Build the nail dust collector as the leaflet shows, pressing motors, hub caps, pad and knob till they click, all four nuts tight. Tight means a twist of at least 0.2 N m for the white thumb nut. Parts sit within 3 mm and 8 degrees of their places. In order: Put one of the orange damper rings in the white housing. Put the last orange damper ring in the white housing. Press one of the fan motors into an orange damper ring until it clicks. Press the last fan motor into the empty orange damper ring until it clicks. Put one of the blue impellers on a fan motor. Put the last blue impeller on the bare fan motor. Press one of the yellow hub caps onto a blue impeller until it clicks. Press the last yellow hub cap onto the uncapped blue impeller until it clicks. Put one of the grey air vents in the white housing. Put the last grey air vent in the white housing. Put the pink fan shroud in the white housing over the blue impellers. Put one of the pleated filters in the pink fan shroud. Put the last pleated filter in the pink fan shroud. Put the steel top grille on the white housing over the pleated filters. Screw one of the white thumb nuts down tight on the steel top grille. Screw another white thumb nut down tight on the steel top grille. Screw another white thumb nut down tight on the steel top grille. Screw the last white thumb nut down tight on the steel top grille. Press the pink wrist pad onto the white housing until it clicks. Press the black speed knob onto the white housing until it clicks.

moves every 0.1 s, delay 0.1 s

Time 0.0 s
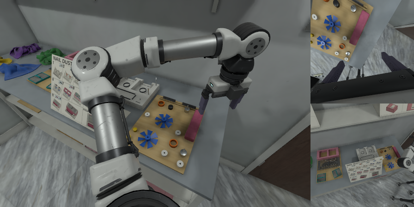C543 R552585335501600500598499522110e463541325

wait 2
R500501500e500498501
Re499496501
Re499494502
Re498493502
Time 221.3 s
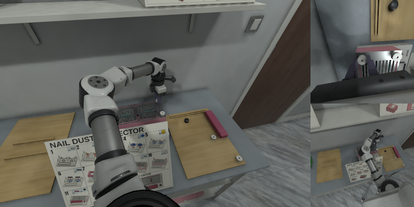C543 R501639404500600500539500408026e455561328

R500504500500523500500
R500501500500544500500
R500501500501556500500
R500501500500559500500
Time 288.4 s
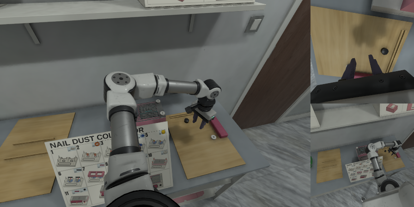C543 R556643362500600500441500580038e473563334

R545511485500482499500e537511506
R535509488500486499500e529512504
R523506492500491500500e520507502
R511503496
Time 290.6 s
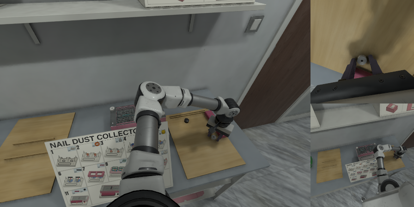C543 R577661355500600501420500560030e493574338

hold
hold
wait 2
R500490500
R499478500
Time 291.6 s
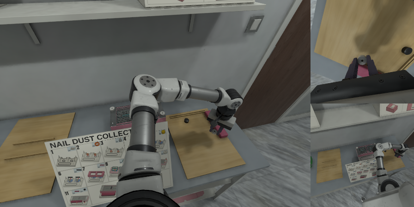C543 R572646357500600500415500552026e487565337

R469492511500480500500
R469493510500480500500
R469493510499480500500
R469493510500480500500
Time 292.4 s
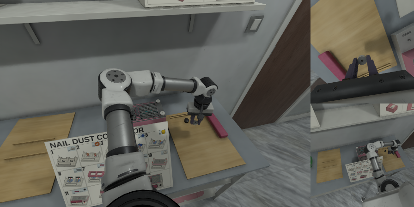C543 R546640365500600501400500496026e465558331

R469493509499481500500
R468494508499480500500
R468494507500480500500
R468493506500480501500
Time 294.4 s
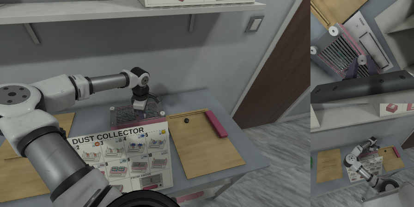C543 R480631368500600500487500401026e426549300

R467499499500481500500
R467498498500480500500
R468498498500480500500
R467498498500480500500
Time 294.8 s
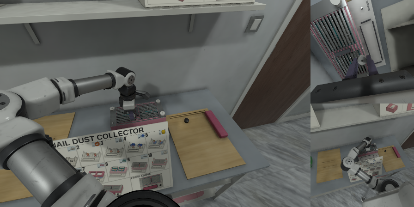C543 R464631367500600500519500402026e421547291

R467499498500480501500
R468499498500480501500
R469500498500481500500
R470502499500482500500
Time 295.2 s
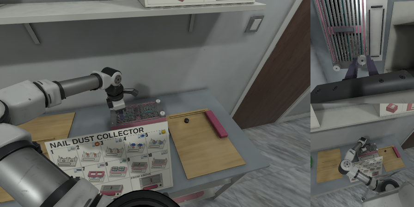C543 R451630366500600500546500411026e418546286

R478508499500487500500
R487511499500492500500
R494509500500496500500
R497505500
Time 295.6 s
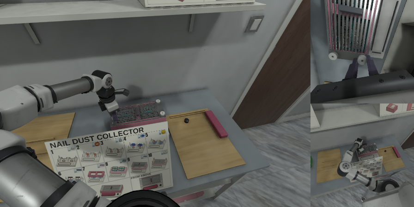C543 R444634366500600500558500419026e417547284

hold
hold
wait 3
R496504497
R492508494
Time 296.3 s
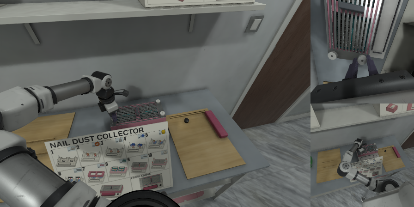C543 R444634366500600500558500419026e416547284

R492509494
R495506497
R498505499
R499505500
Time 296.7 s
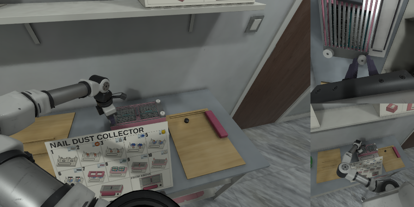C543 R441638364500600500558500419026e415549282

hold
hold
R500500500
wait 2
R500502500
R500504500500504500500
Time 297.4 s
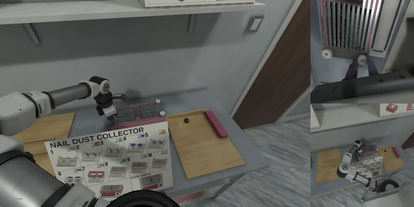C543 R441639364500600500558500419026e415550282

R500503500500523500500
R500501500500544500500
R500500500500555500500e495514497
R500500499500558500500
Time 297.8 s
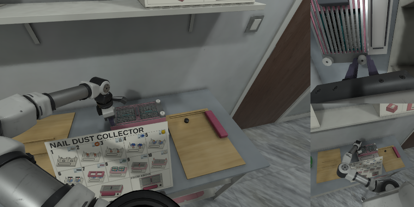C543 R441639364500600500520500402026e414553282

R500500499500558499500
R500500499500558500500
R500500499500558500500
R500500499500559500500
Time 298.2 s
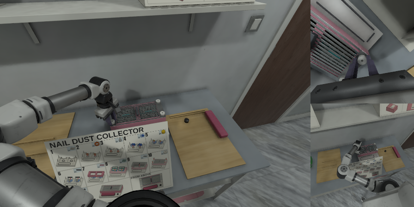C543 R441639364500600500441500419026e412557281

R500500499500558499500
R500500499500558499500
R499500499500558499500
R499500499500558499500
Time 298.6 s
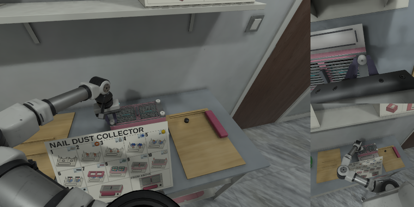C543 R441639364500600500401500490026e412560281

R499500499500558499500
R499500499500558499500
R499500499500558499500
R499500499500558499500
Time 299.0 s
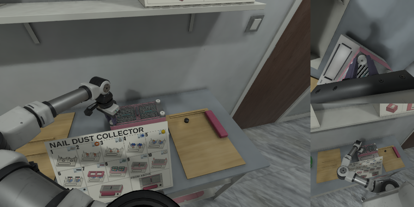C543 R441639364500600500426500567026e411563280

R499500499500558500500
R499500499500558500500
R499500499500558500500
R499500500500558500500
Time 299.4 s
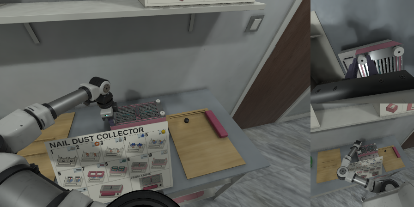C543 R441639364500600500489500599026e411565280

R499500500500558500500
R499500500500559500500
R499500500500559500500
R499500500500556500500
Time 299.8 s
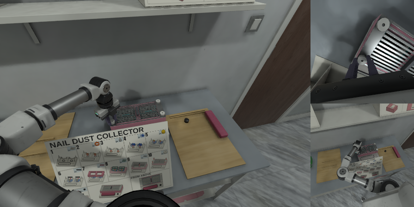C543 R441639364500600500574500567026e410567280

R499500500500543500500
R499500500500529499500
R499500500500517499500
R499500500501510500510
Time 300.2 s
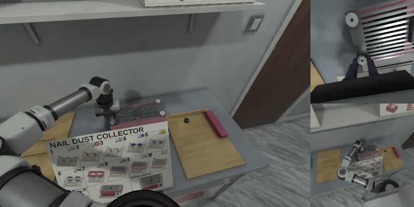C543 R441639363500600500598500517026e410567280

R499500500501505500508
hold
hold
hold
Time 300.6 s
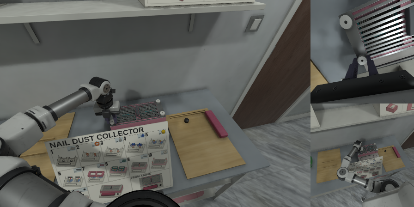C543 R441639363500600500599500510030e410567279

hold
R501500500500495500500
R501500500500476500500
R500500500500456500500
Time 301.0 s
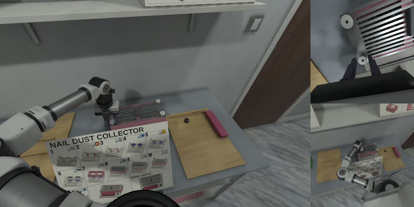C543 R441639363500600500599500517034e410567279

R500500500500445500500
R500500500500442500500
R500500500500442500500
R500500500500442500500
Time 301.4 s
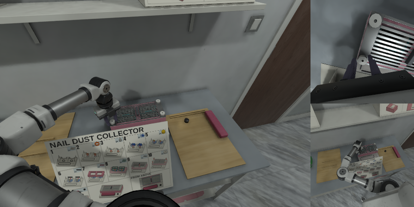C543 R441639363500600500558500581034e410565280

R500500500500442500500
R500500500500442500500
R500500500500442500500e500499500
R500500500500442500500
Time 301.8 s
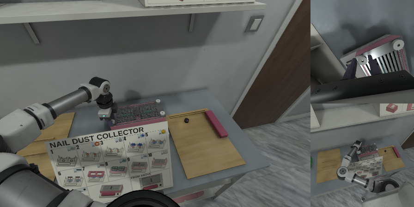C543 R441639363500600500479500598034e411564280

R500500500500442500500
R500500500500442500500
R500500500500441500500
R500500500500441500500
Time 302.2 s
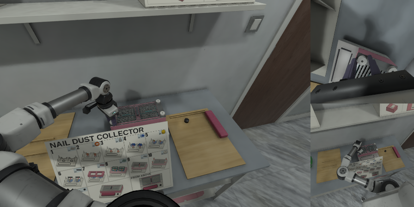C543 R441640363500600500413500550034e411562280

R500500500500442500500
R500500500500442500500
R500500500500442500500
R500500500500442500500
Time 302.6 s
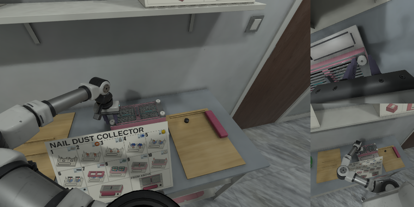C543 R441640364500600500405500469034e412559281

R500500500500442500500
R500500500499442500500
R500500500499442500500
R500500500500442500500
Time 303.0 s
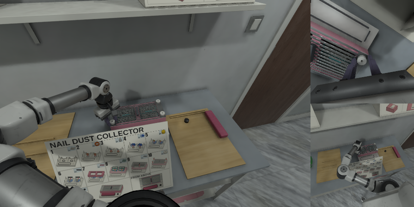C543 R441640364500600500459500409034e413555281

R500499500500442500500e502493501
R500499500499444500500
R500500500499456500500
R500501500500469501500
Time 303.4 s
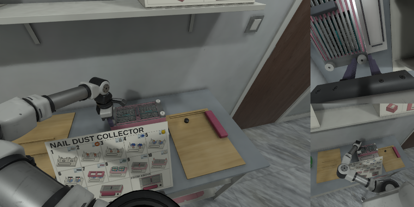C543 R441640364501600500538500407034e414552282

R500500500500482501500
R500500500500490500500
hold
hold
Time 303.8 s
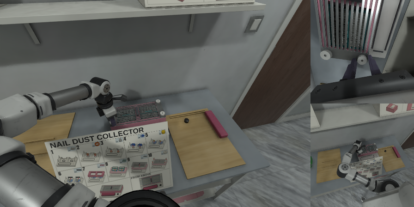C543 R441640364500600500559500419034e415551282

R500500500500500500500
R500500500500500500481
hold
hold
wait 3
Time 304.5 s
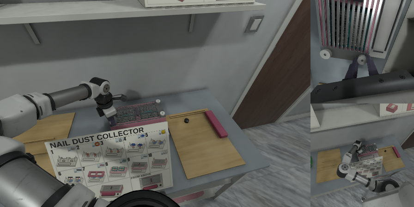C543 R441640364500600500559500419025e415551282

hold
hold
R500500500500523500500
R500500500500546500500
R500500500500557500500
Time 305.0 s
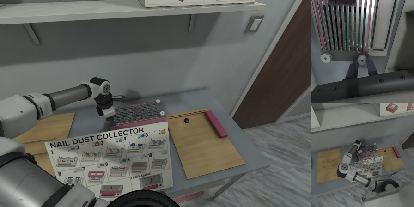C543 R441640364500600500541500409024e414552282

R500500500501558500500
R501500499501558499500
R501500499500558499500
R501500499500558499500
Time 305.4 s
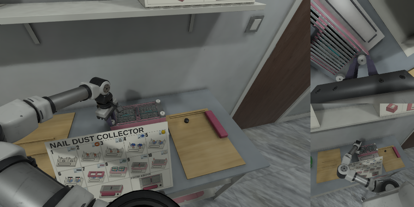C543 R441640364500600500451500413024e413556281

R501500499500558499500
R500500499500559499500
R500499498500559499500
R500499498500558499500
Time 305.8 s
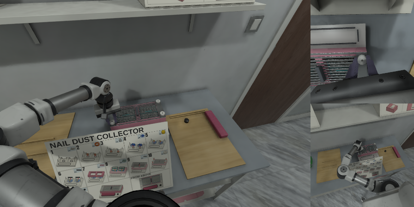C543 R441640364499600500405500468024e412559281

R500499498500558499500
R500499498500558499500
R499499498500558499500
R499499498500558499500
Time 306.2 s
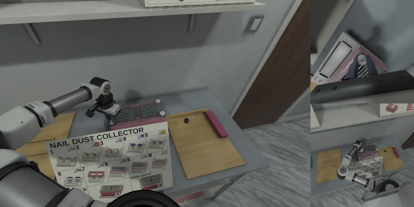C543 R441640364500600501418499558024e411562280

R499499498500558499500
R499499499500558500500
R499499499500558500500
R498499499500558500500
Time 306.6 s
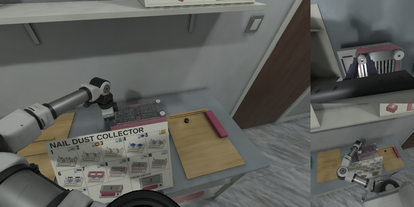C543 R442640364500600501478499598024e411564280

R498499499500558500500
R498499500500558500500
R498499500500558500500
R498499500500558500500
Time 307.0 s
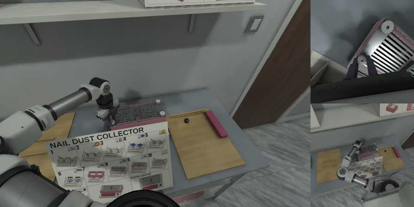C543 R441640363500600500566500575024e410566280

R499499500500556500500
R499499500500546500500
R499499501500535500500
R499499501500522500500
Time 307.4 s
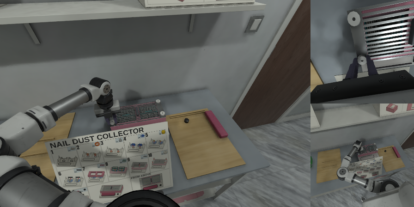C543 R441640363500600500598500518024e410567280

R499499501500512500510
R499499501500504500509
hold
hold
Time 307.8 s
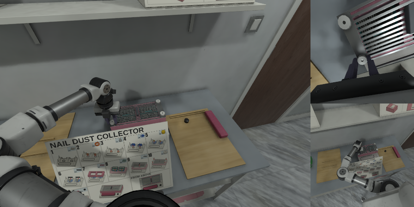C543 R441640364500600500600500507034e410568280

R501500500500496500500
R501500500500477500500
R500500500500456500500
R500500500500444500500e500501500
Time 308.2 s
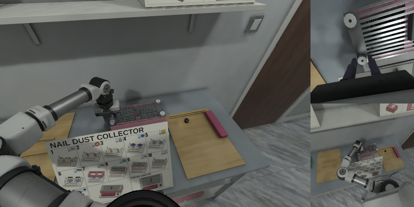C543 R441640364500600500592500538033e410567280

R500500500500442500500
R500500499500442500500
R500500499500442500500
R500500500500442500500
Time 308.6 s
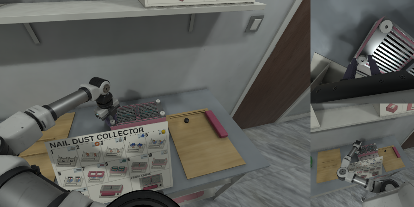C543 R441640363500600500534500594033e410566280

R500500501500442500500
R500500500500442500500
R500500500499442500500
R500500500499442500500
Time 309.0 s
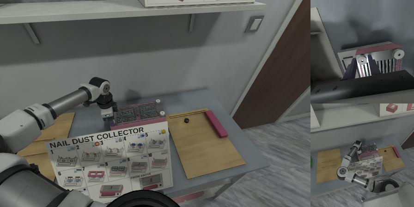C543 R441640363500600500453500588033e411564280

R500500500500442500500
R500500500500442500500
R500500499500442500500
R500500500500442501500e501496501
